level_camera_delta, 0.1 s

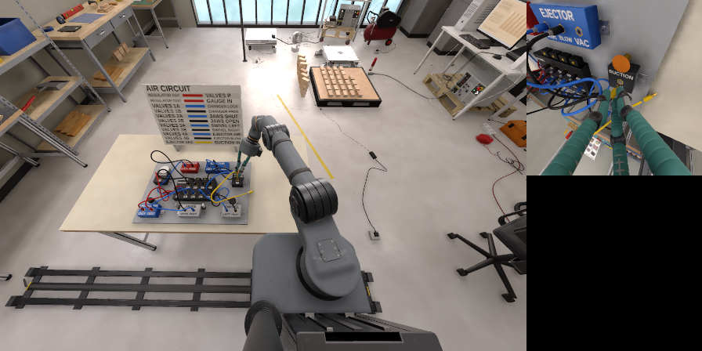R -139 820 545, -41 80 -44, 54 60 59, 15. Base. Head 0 57. Camera 911, 0 84 54, 100 0 0

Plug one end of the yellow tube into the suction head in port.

R499510499499501501485 B500500500
